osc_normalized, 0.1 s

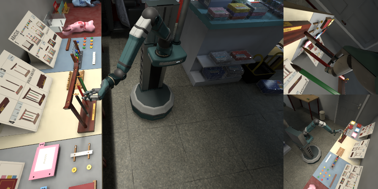R 461 -611 986, -2 -100 1, 100 -2 8, 0, tips 16 37 124, 16 58 125, 7 44 63. Base. Camera 944 -454 1576, -57 19 -80, 26 96 4

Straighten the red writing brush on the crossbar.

[0.000, 0.000, 0.000, 0.000, 0.000, 0.000, 1.00, 0.000, 0.000, 0.000, 0.000, 0.000, 0.000, 0.000, 0.000, 0.000, 0.000, 0.000, 0.000]
